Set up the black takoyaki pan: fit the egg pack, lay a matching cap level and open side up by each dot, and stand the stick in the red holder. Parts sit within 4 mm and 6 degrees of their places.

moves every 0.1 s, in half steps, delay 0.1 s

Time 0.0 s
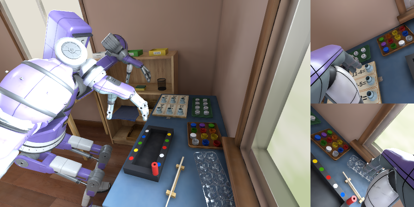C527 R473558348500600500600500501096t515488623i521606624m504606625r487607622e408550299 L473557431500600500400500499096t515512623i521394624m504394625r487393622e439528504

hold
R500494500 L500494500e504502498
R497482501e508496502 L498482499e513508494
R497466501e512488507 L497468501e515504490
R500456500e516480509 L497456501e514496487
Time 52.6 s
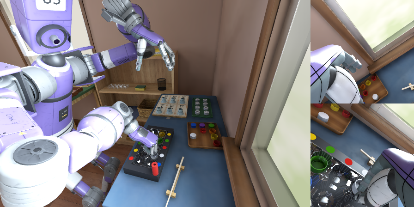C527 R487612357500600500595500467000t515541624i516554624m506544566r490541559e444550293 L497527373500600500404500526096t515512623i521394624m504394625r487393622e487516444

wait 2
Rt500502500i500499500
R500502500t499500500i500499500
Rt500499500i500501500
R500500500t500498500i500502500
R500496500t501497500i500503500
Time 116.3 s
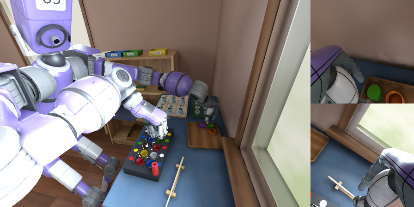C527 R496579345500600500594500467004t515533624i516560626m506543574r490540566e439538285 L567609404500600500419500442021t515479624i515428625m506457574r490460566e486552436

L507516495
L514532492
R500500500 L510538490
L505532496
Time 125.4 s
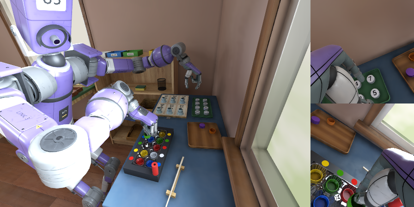C527 R488598369500600500594500467000t515538625i517551625m506544567r490542558e450551302 L550575442488599490402489517023t515479624i516427626m506457574r490460566e470547484

R495546501 L514508536514516480500
R500524500 L506504517506508490500
R500508500e500496500
hold
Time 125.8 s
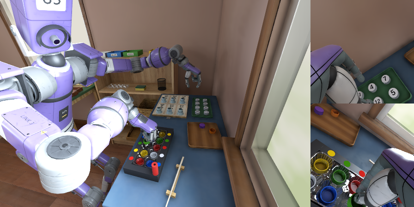C527 R486606370500600500594500467000t515538625i517551625m506544567r490542558e449556303 L553577449500600500404500527023t515479624i515427626m506457574r490460566e465548488

hold
R500516500
R502530501
R502534501
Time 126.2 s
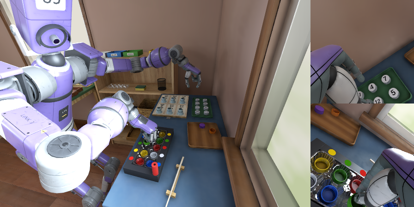C527 R486608370500600501594501467000t515538625i517551625m506544567r490542558e449556303 L553577449500600500404500526023t515479624i515427626m506457574r490460566e465548488

R500526500
R500516500
R501506498
hold
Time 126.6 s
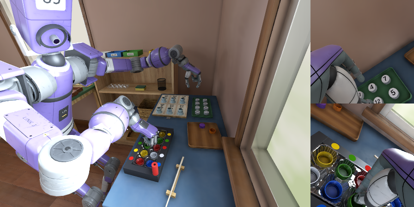C527 R487612370500600501594500467000t515538625i517551625m506544567r490542558e448559304 L553576449500600500404500526023t515479624i515427626m506457574r490460566e465548488

hold
Rt501506498i500496499
R500502500t500502500i500499500
Rt500499500i500501500
R500500500t500498500i500501500
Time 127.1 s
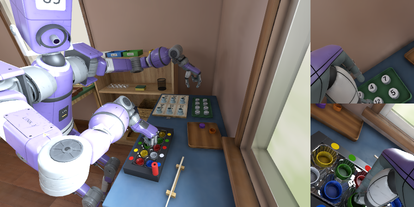C527 R487613370500600501594500467000t515538625i517551626m506544567r490542558e448559303 L553576449500600500404500526023t515479624i515427626m506457574r490460566e465548488

R499496502t500498500i500502501
R497494501t500498500i499504501
R497492501t500496499i499509500m500500501r500500501
R497486501t500495499i499509500m500499504r500499504
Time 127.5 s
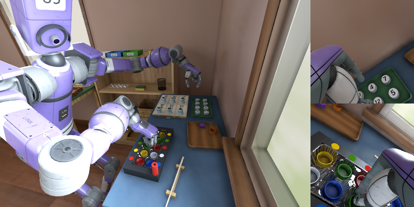C527 R486612370500600501594500467000t515535625i517553626m506544567r490542558e448559304 L553576449500600500404500526023t515479624i515427626m506457574r490460566e465548488

R488482505t500498500i499507500m500499505r500499505
R482482508t500501500i499503500m500500502r500499505
R483494506m500500502r500499504
R491508504498500499500m500500502e503500502
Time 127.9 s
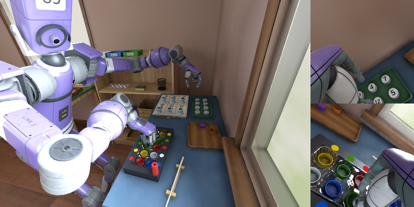C527 R484609371500600501594500467005t515532625i516560626m506544571r490541563e448558304 L553576449500600500404500526023t515479624i515427626m506457574r490460566e465548488

R497516501
R502514501m500500502
R500510500
hold
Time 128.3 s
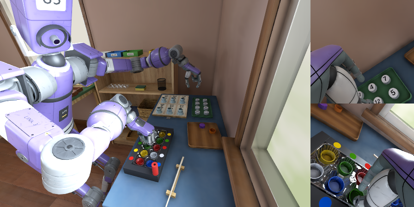C527 R483611371500600500594500467004t515533624i515560626m506544573r490540566e448559304 L553577449500600500404500526023t515479624i515427626m506457574r490460566e465548488

hold
hold
hold
Rt501500500
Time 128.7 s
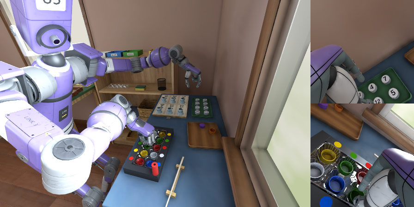C527 R483611371500600500594500467004t515533624i515560626m507544574r490540566e448559304 L553576449500600500404500526023t515479624i515427626m506457574r490460566e465548488

hold
hold
hold
hold
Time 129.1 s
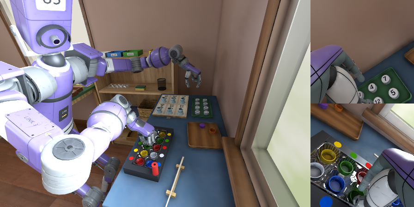C527 R483611371500600500594500467004t515533624i515560626m507544574r490540566e448559304 L553576449500600500404500526023t515479624i515427626m506457574r490460566e465548488

hold
hold
hold
R500480500
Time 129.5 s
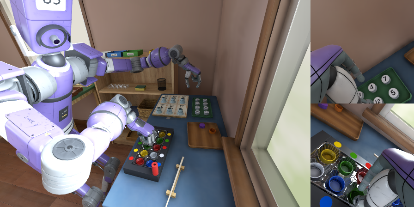C527 R483611371500600500594500467004t515533624i515560626m507544574r490540566e448559304 L553576449500600500404500526023t515479624i515427626m506457574r490460566e465548488

R500458496
R504436481
R504432465e494456466
R505448459
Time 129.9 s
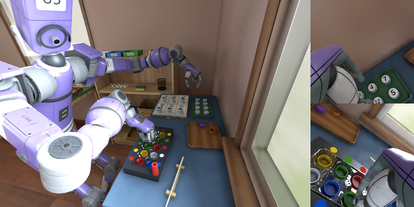C527 R483604370500600500594500467004t516533624i515560626m507544574r490540566e449556303 L553577449500600500404500526023t515479624i515427626m506457574r490460566e465548488

R506472466t499500500
R503492479
hold
hold
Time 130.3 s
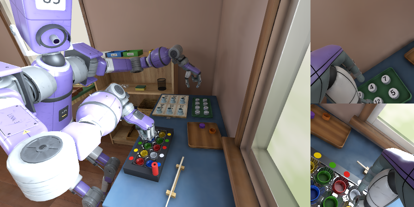C527 R484597363500600500594500467004t515533624i515560626m507544574r490540566e446550296 L553577449500600500404500526023t515479624i515427626m506457574r490460566e465548488

hold
Rt500499500i500502500m500500501
Rt500489502i500514502m499501510
Rt500473503i503529503m498514535
Rt500462500i505535500m498541547
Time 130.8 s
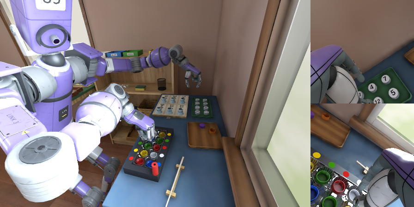C527 R484597363500600500594500467008t515531625i515564626m506544577r490540566e446550296 L553576449500600500404500526023t515479624i516427626m506457574r490460566e465548488

Rt501466496i505528497m500554538
Ri506517496m502546517
Ri504511497m502526502
Rm501512499
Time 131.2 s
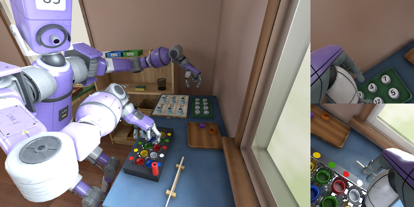C527 R484597363500600500594500467091t515491624i521601626m505595626r490540566e446550296 L553576449500600500404500526023t515479624i516427626m506457574r490460566e465547488

hold
hold
hold
R519500483500502500500t500511501i500494501m500494500
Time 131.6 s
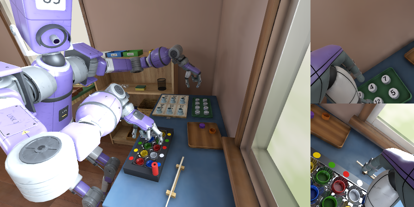C527 R484597363500600500594500467096t515488623i524606624m506606625r490540566e446550296 L553576449500600500404500526023t515479624i515427626m506457574r490460566e465547488

R541502466500504500500t500517501i500489501m500488500
R563504446500506500500t499516501i500488501m500488500
R577506434500508500500t499514500i500488500m500488500e482486471
R585506424500508500500t500514500i500489500m500488500e483484474
